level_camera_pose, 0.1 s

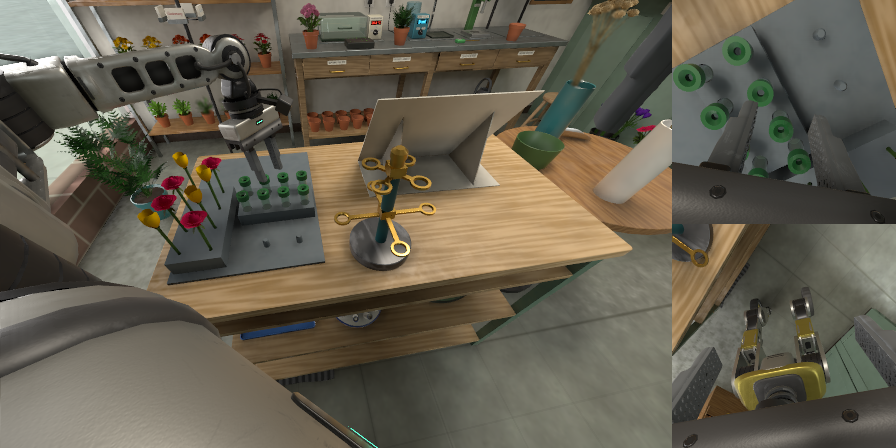R 227 62 122, 0 100 0, 87 0 -50, 110. L -148 316 446, 15 98 -9, -50 0 -86, 43. Base. Head 30 48. Camera 484, 0 74 67, 100 0 0
R557515281500600500587500450110 L463579362515598491450500414043 B500500500 E500500

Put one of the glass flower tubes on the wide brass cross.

R557515280 L455584364518598493461500408043
